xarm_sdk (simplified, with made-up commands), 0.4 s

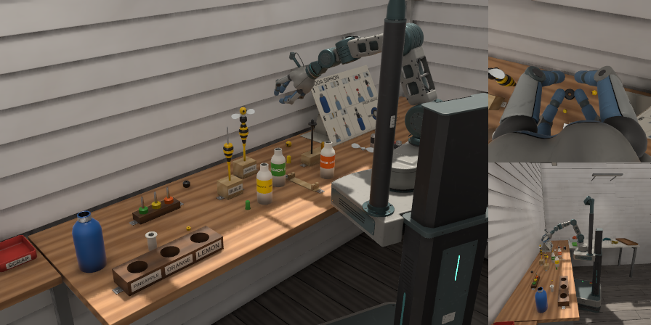R 646 116 277, 65 41 -64, 0 -84 -54, 32, tips 0 -25 158, 25 0 158, 0 26 157, -26 0 157. Base. Camera -1090 977 859, 85 -34 -41, -38 -92 -3
arm.set_servo_cartesian([646.3, 116.4, 276.7, -140.0, -33.0, -24.4])
arm.set_gripper_position(172)
arm.move_thumb(0.0, -25.1, 157.7)
arm.move_index(25.4, 0.0, 157.6)
arm.move_middle(0.0, 26.3, 157.5)
arm.move_ring(-25.6, 0.0, 157.2)
base.move(0.0, 0.0, 0.0)

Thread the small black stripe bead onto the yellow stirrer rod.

arm.set_servo_cartesian([593.2, 202.5, 293.5, -140.2, -32.6, -18.8])
arm.set_gripper_position(92)
arm.move_thumb(0.0, -25.3, 157.8)
arm.move_index(25.7, 0.0, 157.7)
arm.move_middle(0.0, 21.3, 156.5)
arm.move_ring(-22.3, 0.0, 155.8)
base.move(0.2, 0.0, 0.0)
